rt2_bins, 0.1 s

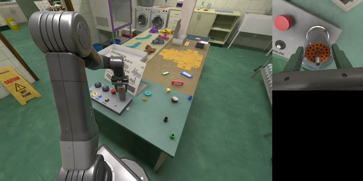R 308 -442 136, 0 0 -100, -80 -60 0, 57. Base. Head -52 45. Camera -119 -66 696, 43 -56 -71, -79 -62 0

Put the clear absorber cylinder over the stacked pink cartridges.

0 128 128 128 128 128 128 136 128 128 128 128 128
